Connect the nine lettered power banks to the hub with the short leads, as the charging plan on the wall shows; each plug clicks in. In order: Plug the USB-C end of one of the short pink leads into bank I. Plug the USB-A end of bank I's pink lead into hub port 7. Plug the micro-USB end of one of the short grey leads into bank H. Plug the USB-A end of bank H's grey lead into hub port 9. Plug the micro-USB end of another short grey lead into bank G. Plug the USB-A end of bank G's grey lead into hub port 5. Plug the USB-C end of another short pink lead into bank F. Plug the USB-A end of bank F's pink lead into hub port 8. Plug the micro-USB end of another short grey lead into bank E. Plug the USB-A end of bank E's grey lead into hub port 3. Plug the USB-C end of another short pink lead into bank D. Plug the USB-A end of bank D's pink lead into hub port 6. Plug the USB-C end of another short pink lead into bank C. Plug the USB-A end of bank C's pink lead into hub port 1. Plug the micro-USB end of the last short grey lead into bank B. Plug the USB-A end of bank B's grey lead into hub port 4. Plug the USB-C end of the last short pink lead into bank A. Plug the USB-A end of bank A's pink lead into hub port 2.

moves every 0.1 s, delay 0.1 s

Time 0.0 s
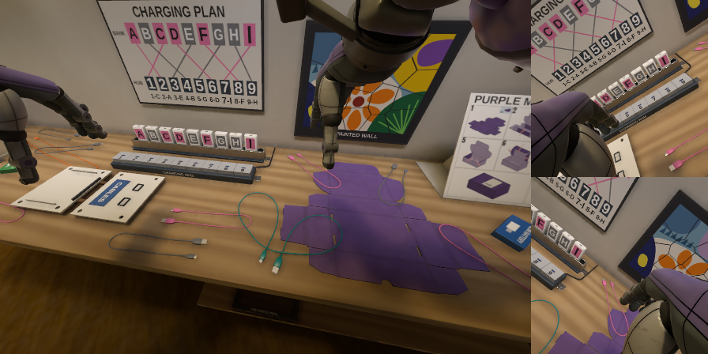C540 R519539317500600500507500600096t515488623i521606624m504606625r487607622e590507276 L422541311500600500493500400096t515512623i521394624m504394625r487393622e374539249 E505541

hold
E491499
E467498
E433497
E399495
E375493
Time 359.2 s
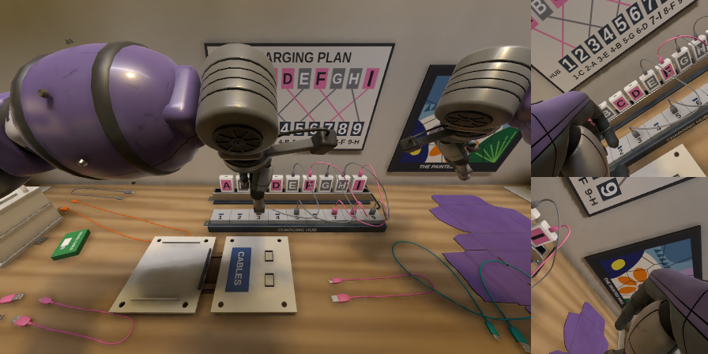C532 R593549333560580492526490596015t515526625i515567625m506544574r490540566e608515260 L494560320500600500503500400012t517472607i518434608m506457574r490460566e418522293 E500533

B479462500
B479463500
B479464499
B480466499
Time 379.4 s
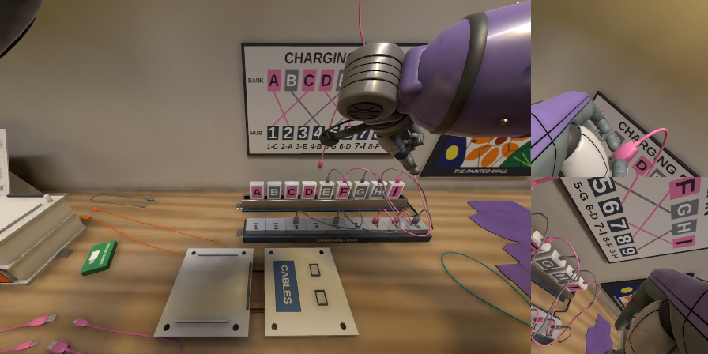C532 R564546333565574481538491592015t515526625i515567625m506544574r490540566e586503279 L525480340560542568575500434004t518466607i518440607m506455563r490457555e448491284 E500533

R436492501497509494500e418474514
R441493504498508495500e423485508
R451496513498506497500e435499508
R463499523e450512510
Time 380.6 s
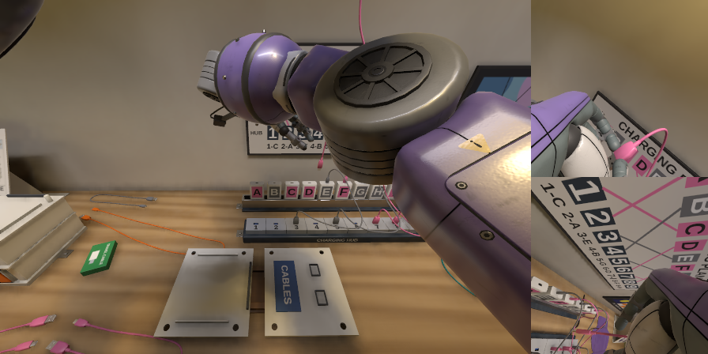C532 R520544356567566466553490584015t515526625i515567625m506544574r490540566e520515292 L525480340560542568575500434004t518466607i518440607m506455563r490457555e448491284 E500533

hold
hold
R502503500500496499500t500501500
R503506500500490499500i500499500e532489506
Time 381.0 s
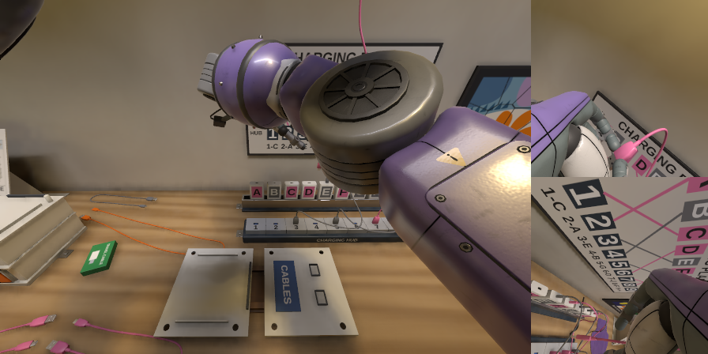C532 R519544357567566467552490585015t515526625i515567625m506544574r490540566e519516292 L525480340560542568575500434004t518466607i518440607m506455563r490457555e448491284 E500533

R507510498501484498500e545484507
R509513497501479498500e550483504
R510516496501477498500e549485501
R510517496501478498500t500501500e542489499
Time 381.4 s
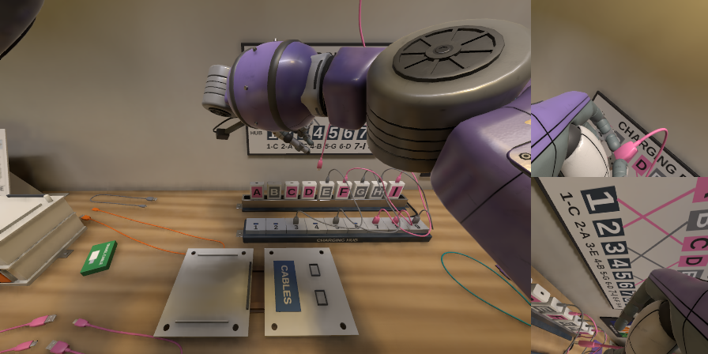C532 R521547357574564479537488592013t515527625i515567625m506544574r490540566e535510294 L525480340560542568575500434004t518466607i518440607m506455563r490457555e448491284 E500533

R511516496500483498500t500506499i500495499m500500499r500500499
R511514498500490499500t500501500i500499500m499500500
R511511500m499500500
R511510500m500500501
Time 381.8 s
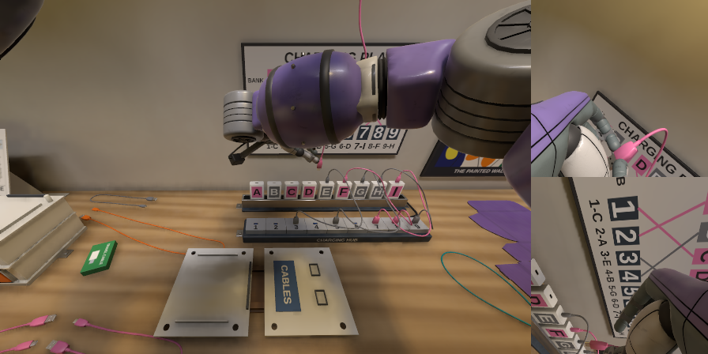C532 R527554356579562502509486599009t515530624i516564625m506544574r490540566e549507294 L525480340560542568575500434004t518466607i518440607m506455563r490457555e448491284 E500533

R510508500499500500500r500500501
R507505500
R503503500
R501501500
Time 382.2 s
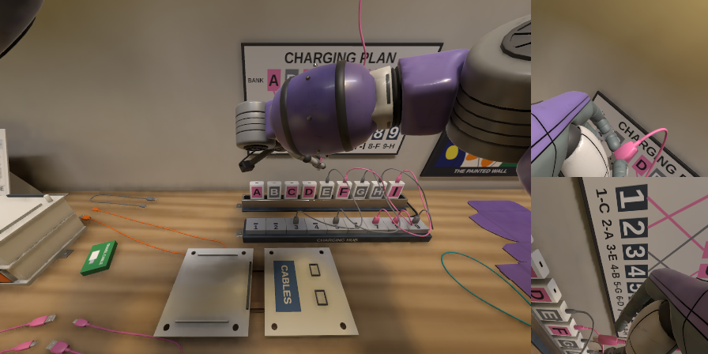C532 R531557357578562502508486599011t515528625i516566625m506543575r490540566e553509294 L525480340560542568575500434004t518466607i518440607m506455563r490457555e448491284 E500533

hold
hold
R499499499499501505500
R499498499499501510500t500504500i500498500
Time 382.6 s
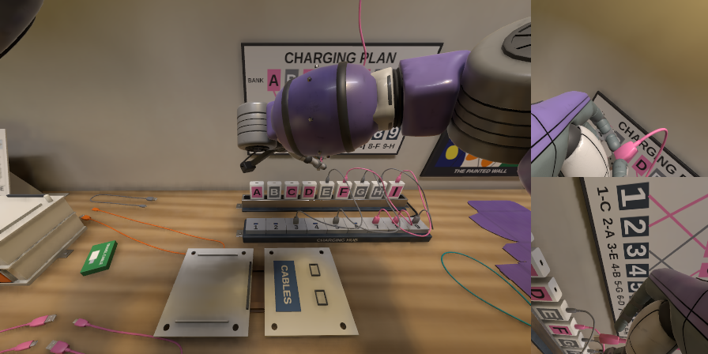C532 R531558356578562502508487599011t515528625i516566625m506543575r490540566e553509294 L525480340560542568575500434004t518466607i518440607m506455563r490457555e448491284 E500533

R499498499499501508500t500506500i500495500
hold
Rt500505500i500495500
Rt499505500i500495500
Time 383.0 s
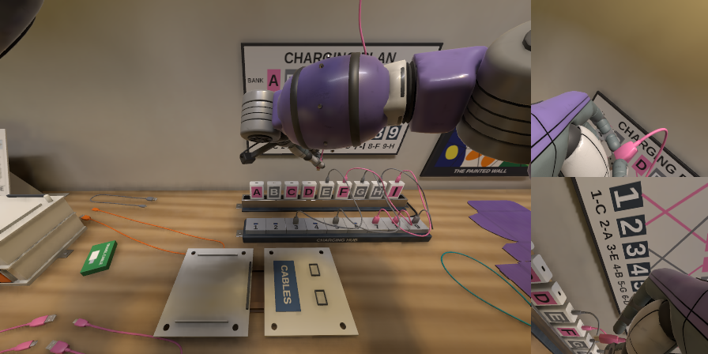C532 R530557356572569500511489599005t515533625i516562626m506543575r490540566e556509293 L525480340560542568575500434004t518466607i518440607m506455563r490457555e448491284 E500533

Rt499505500i500495500
Rt500505500i501495500
Rt500505500i500494500
Rt501503499i501497499m500500499
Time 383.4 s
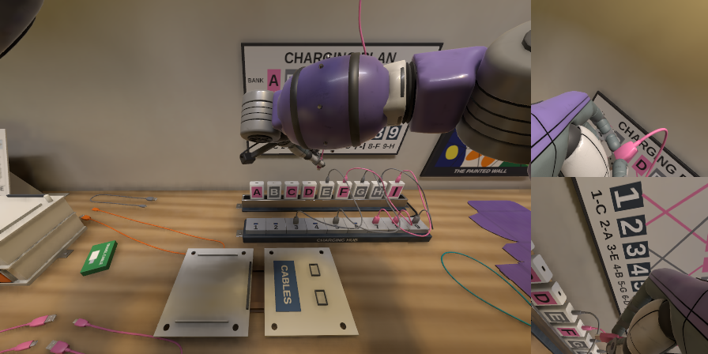C532 R530557356572569500511489599000t515538625i516557626m506544575r490540566e556509293 L525480340560542568575500434004t518466607i518440607m506455563r490457555e448491284 E500533

Rt501507497i501493497m500500498r500500498
Rt501511495i502489495m500500497r500500497
Rt501512495m500500497
Rt501512496i502489496m500500497r500500497
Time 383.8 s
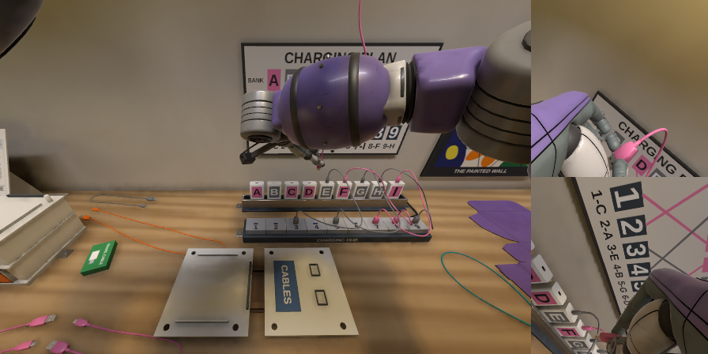C532 R530557356572569500511489599000t515539624i516555625m506544573r490540565e556509293 L525480340560542568575500434004t518466607i518440607m506455563r490457555e448491284 E500533

Rm500500497r500500497
Rm500500497
Rm500500497r500500497
hold
R500501501m500500497r500501497 L500501501
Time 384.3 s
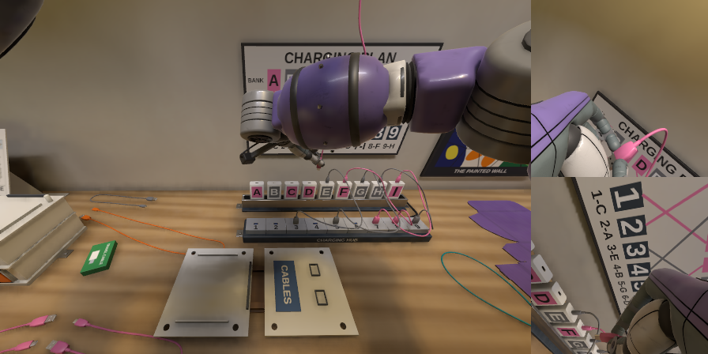C532 R530557356572569500511489599000t515539624i516555625m506544568r490540560e556509293 L525480340560542568575500434004t518466607i518440607m506455563r490457555e448491284 E500533

R501505505500499500500 L498506504
R501510512500498499500 L496512508
R501517521501496498500m500500497r500501498 L492521515
R500522528501494498500 L490528520
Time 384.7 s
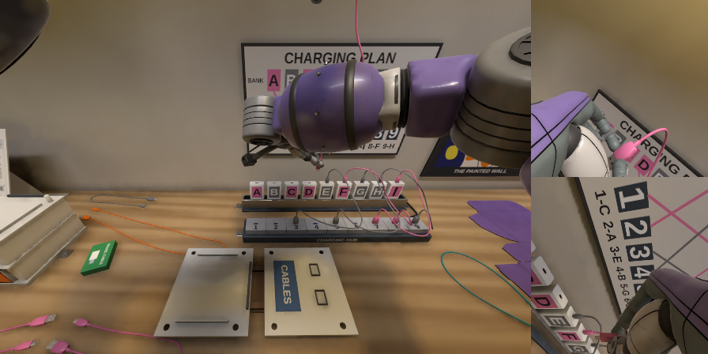C532 R531560360573568502509488599000t515539624i516555625m506544566r490541558e555510294 L524483342560542568575501434004t518466607i518440607m506455563r490457555e447493285 E500533

R501525531501494498500e490517506 L489532522
R501526530501494497500m500501499r500501499 L489533522t499492496i502510495e485518509
R501524524501494498500e493522506 L489533522e486518508
R501522517501495499500e499524505 L488533522e485519507
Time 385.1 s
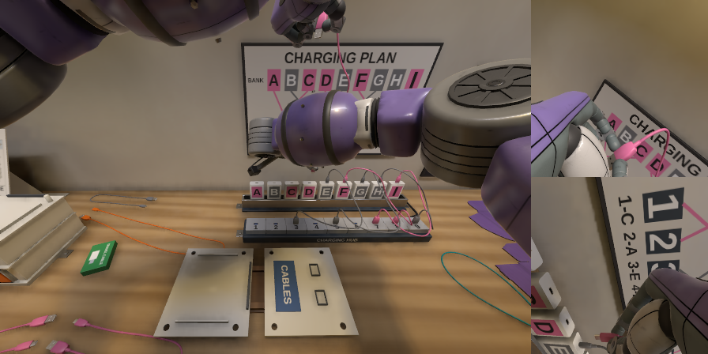C532 R531570372575565508500487599000t515540624i516555625m506545563r490542556e551518297 L519496351560542568575501434004t517466607i518440608m506455563r490457555e441501289 E500533

R501520509e501520504 L489534522
R500516503 L490530521
R500512500 L491525517
R500508500 L494516511
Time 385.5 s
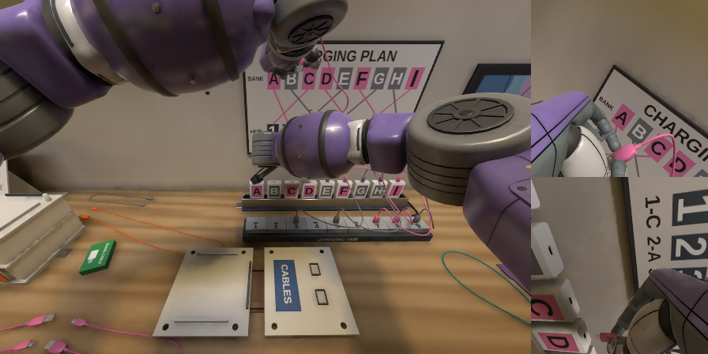C532 R531577375575565511497487599000t515540624i516555625m506545563r490543556e550524298 L515508360560542568575500434004t516466606i519440608m506455563r490457555e437508292 E500533

L497509505
R500502500
hold
L500500500
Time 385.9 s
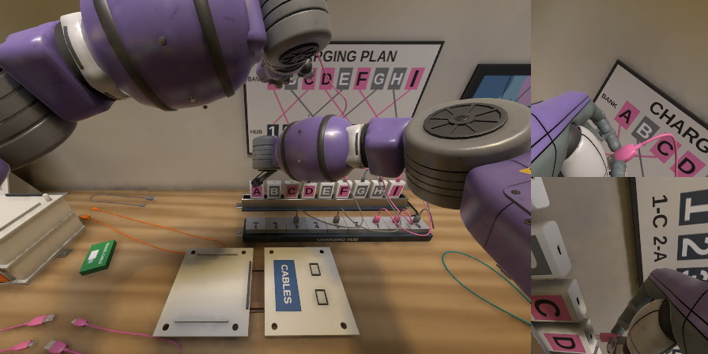C532 R531578375575565511497487599000t515540624i516555625m506545563r490543556e550526298 L514511362560542568575501434004t516466606i519440608m506455563r490457555e435511293 E500533

Lt502491496
hold
hold
R500501500
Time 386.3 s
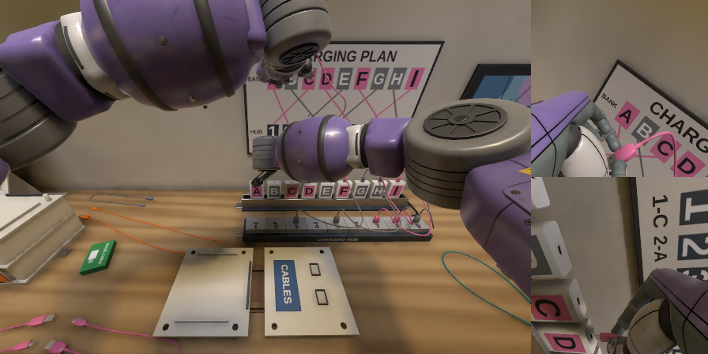C532 R531578375575565511497487599000t515540624i516555625m506545563r490543556e550526298 L514511362560542568575500434004t517466606i519440608m506455563r490457555e435511293 E500533

hold
R500502500
R500503500
R500503500
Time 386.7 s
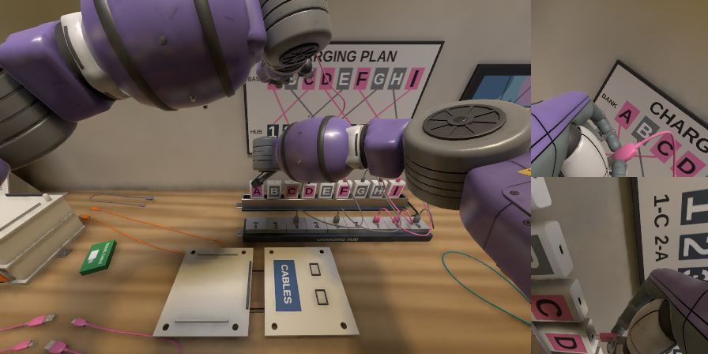C532 R531579375575565511497487599000t515540624i516555625m506545563r490543556e550526298 L514511362560542568575500434004t517466606i519440608m506455563r490457555e435511293 E500533

R500503500
R500502500
R500502500
hold
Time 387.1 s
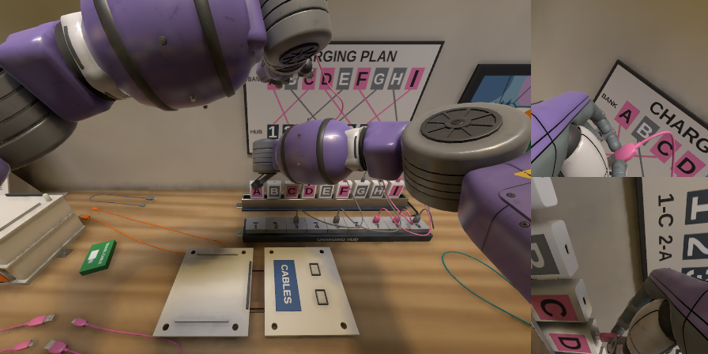C532 R531580375575565511497487599000t515540624i516555625m506545563r490543556e550527298 L514511362560542568575500434004t517466606i519440608m506455563r490457555e435511293 E500533

hold
hold
R501500500500500507500
R501499500500500515500
R503498500500500520500
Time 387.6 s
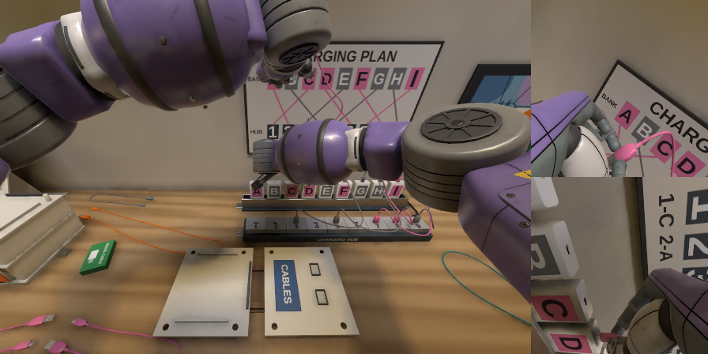C532 R531581375573567511497487599000t515540624i516555625m506545563r490543556e551527298 L514511362560542568575500434004t517466606i519440608m506455563r490457555e435511293 E500533

R502499500500500520500
R502499500500500520500e525496495
R502499500500500518500
R501499500500500512500
